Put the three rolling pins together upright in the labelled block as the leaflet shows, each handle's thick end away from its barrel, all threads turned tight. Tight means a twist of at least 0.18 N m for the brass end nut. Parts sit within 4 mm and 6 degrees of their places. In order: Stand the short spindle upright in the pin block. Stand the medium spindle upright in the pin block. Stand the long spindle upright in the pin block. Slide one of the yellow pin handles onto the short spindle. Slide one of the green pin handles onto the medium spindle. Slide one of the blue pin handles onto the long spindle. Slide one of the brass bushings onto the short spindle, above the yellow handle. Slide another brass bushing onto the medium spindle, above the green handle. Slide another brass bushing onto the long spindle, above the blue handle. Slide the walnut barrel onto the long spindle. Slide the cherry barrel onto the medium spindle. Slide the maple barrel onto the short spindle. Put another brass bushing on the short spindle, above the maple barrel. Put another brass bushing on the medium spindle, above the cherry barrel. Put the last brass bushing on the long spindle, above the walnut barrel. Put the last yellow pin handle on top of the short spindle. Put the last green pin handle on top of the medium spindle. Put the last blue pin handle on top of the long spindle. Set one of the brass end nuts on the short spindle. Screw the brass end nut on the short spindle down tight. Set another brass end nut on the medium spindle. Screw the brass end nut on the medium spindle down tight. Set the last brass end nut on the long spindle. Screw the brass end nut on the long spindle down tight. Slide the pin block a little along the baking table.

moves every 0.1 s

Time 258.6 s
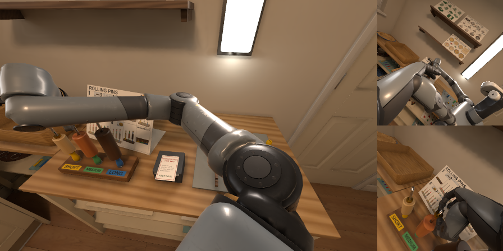C540 R400579344486599499480498598007t517529607i525560609m506545563r486542556e496560341 L430507193581525553555500416096t517513622i529394623m506393625r482393621e405585152 E451540

R500522500e503512500
R500518499e502509500
R500514500e501505500
R500509500
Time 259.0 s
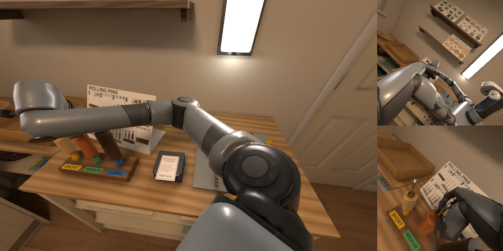C540 R400586344486599499480498598007t517529607i525560609m506545563r486542556e498564341 L430507193581525553555500416096t517513622i529394623m506393625r482393621e405585152 E451540

R500508500
R500507500
R500504500
hold
Rt502510497i499486491
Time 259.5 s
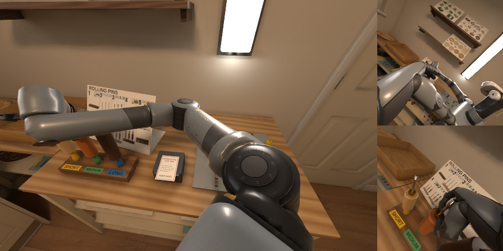C540 R400589344486599499480498598007t517529607i525560609m506545563r486542556e498565341 L430507193581525553555500416096t517513622i529394623m506393625r482393621e405585152 E451540

hold
Rt501508497i499489493
R501500500t501503499i500496498
Rt501500500i500501501
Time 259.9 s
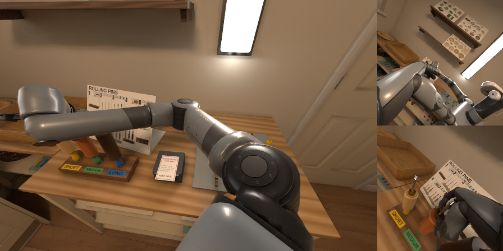C540 R400589344486599499479499598007t517529607i525560609m506545563r486542556e498565341 L430507193581525553555500416096t517513622i529394623m506393625r482393621e405585152 E451540

R501499501t500499500i500502500
R501497501t500498500i500502500
R505492501t500497500i500502499
R509485501t500494500i500507499m500500502r500499502
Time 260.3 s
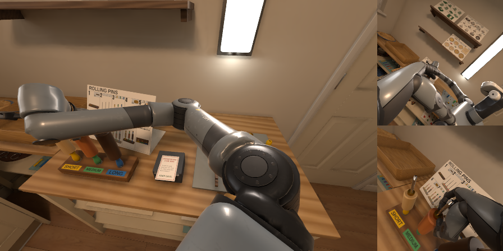C540 R401587344486599499479499598010t517527607i525563609m506545563r486542556e499565341 L430507193581525553555500416096t517513622i529394623m506393625r482393621e405585152 E451540

R512481502498500500500t501493500i501509500m500499505r500499505
R513478504495499502500t501496500m500498507r500499505
R515473510490499504500t500499500i500503500m500499507r500499506
R516468516485498505500m500500506r500499505
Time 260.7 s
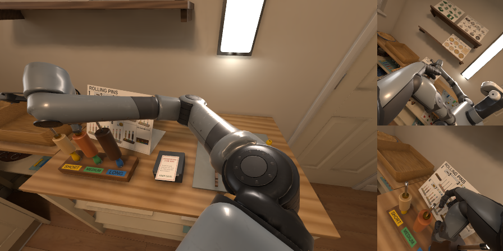C540 R407577346483598491479506598020t518521607i526571609m506543571r487541562e504563344 L430507193581525553555500416096t517513622i529394623m506393625r482393621e405585152 E451540

R519466521483498506500r500499504e521493508
R521468524483498507500e524493508
R524470526484498509500m500500501r500500501
R527473526484498509500r500500501
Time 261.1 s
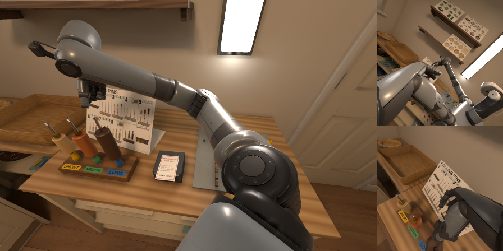C540 R416563355473590466473527592019t517521607i526571609m506544574r487540566e514560347 L430507193581525553555500416096t517513622i529394623m506393625r482393621e405584152 E451540

R532477528484497509500
R537482530485497510500
R541489529487497510500
R545495527489496510500
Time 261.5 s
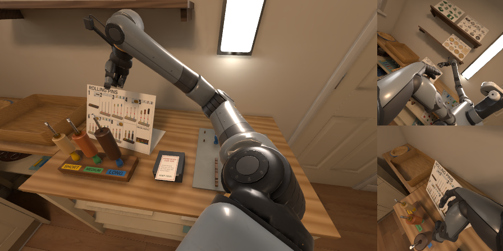C540 R431554366462575446464542583019t517521607i526571609m506544575r487540567e528563349 L430507193581525553555500416096t517513622i529394623m506393625r482393621e405584152 E451540

R547502525491495509500
R548507523494495508500
R548511520497495507500
R548515517498495506500
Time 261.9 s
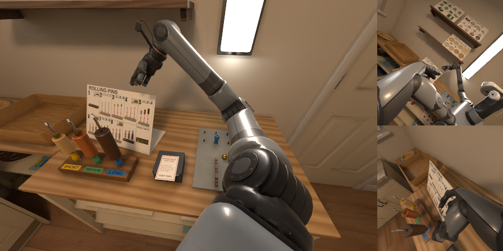C540 R452556376457564436452544576019t517521607i526571609m506544575r487540567e545569346 L430507193581525553555500416096t517513622i529394623m506393625r482393621e405584152 E451540

R548519515500495505500
R547521514502494504500
R545522512503493503500
R545524510503494503500
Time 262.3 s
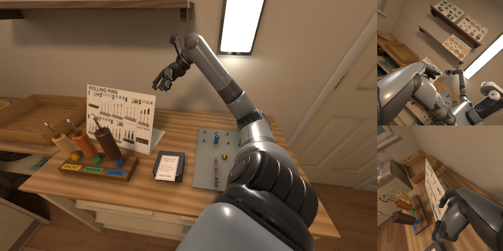C540 R473565382458562434443538572019t517521607i526571609m506544575r487540567e558577340 L430507193581525553555500416096t517513622i529394623m506393625r482393621e405584152 E451540

R545526509504494502500
R545527509505493502500
R544527508506493501500
R543528507506493501500
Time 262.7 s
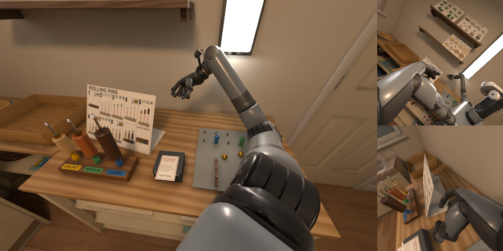C540 R493577386462566435435531569019t517521607i526571609m506544575r487540567e567584333 L430507193581525553555500416096t517513622i529394623m506393625r482393621e405584152 E451540

R543529506507493500500
R543529505507493500500e519505484
R543528504507493500500e521499484
R543529504507493500500e517501486
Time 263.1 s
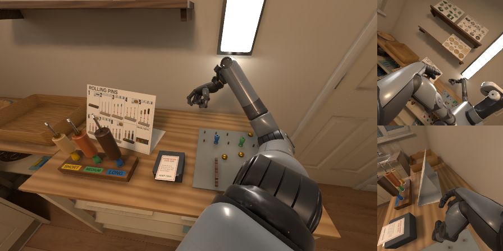C540 R512590388468572439428523565019t517521607i526571609m506544575r487540567e575587326 L430507193581525553555500416096t517513622i529394623m506393625r482393621e405584152 E451540

R542530504508493500500
R541530504508493499500
R542529503507493499500e513498489
R543529502507493499500e516493488
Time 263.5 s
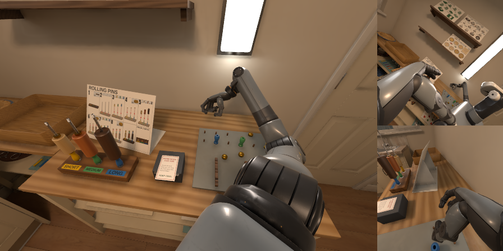C540 R532603390474579445421516560019t517521607i526571609m506544575r487540567e580588320 L430507193581525553555500416096t517513622i529394623m506393625r482393621e405584152 E451540

R543529502508493498500e512495490
R542529503509493498500
R542528503508493498500
R544528502508492498500
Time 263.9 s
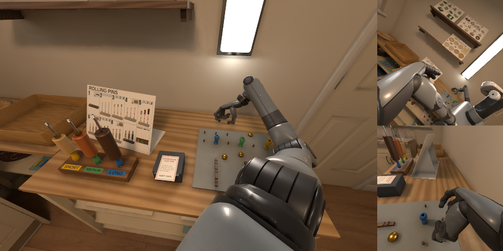C540 R551616391481586452416510553019t517521607i526571609m506544575r487540567e584588316 L430507193581525553555500416096t517513622i529394623m506393625r482393621e405585152 E451540

R544527502508492498500
R545526503508493498500
R543522503508493498500
R540518504508493497500
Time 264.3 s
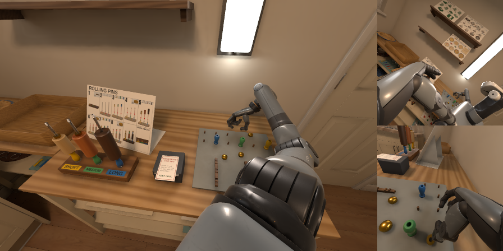C540 R571628392487591461410506544019t517521607i526571609m506544575r487540567e584586317 L430507193581525553555500416096t517513622i529394623m506393625r482393621e405585152 E451540

R531511504506495497500
R521506503504497498500
R511502501502498499500
hold
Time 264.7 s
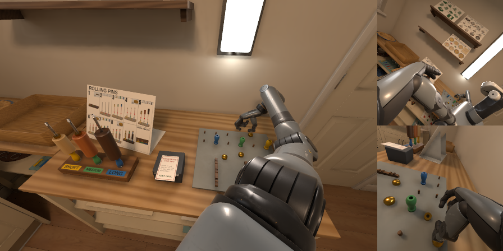C540 R581631394491594466408506539019t517521607i526571609m506544575r487540567e584584319 L430507193581525553555500416096t517513622i529394623m506393625r482393621e405585152 E451540

hold
hold
R498507495
R496515491
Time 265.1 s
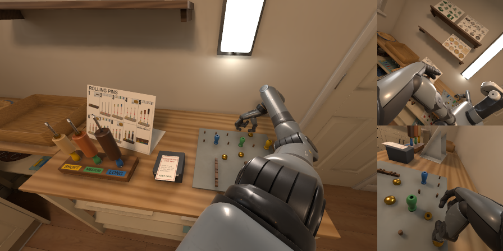C540 R581632393492594467408506539019t517521607i526571609m506544575r487540567e584584318 L430507193581525553555500416096t517513622i529394623m506393625r482393621e405585152 E451540

R496517489
R497514491
R498512492
R497511493
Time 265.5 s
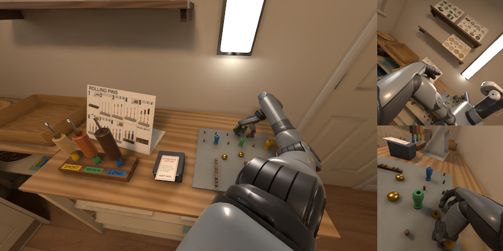C540 R579639389492594466408506539019t517521607i526571609m506544575r487540567e585589313 L430507193581525553555500416096t517513622i529394623m506393625r482393621e405585152 E451540

R498506496
R500502498
hold
R500500500
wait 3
R500501501
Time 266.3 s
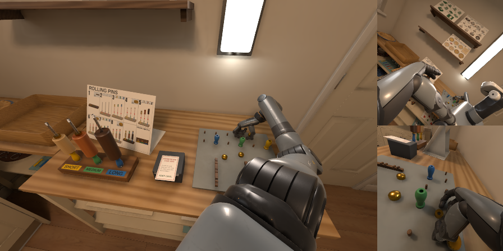C540 R579641388492594467408506539019t517521607i526571609m506544575r487540567e586590312 L430507193581525553555500416096t517513622i529394623m506393625r482393621e405585152 E451540

hold
hold
hold
Rt500506500i499495500
Rt500511500i499489500
